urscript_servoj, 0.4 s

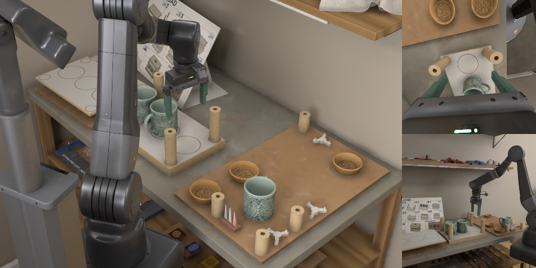R joints -16 28 91 0 61 -48, 512 59 181, 0 1 -100, -89 45 0, 106. Torso joints 498. Base. Camera -771 -671 1142, 72 38 -58, 47 -88 1
servoj([-0.2709, 0.4879, 1.5830, 0.0065, 1.0660, -0.8319])
rq_move(9)
set_torso([0.498])
set_base([0.000, 0.000, 0.0000])

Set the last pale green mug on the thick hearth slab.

servoj([-0.1711, 0.4390, 1.6628, 0.0022, 1.0405, -0.6337])
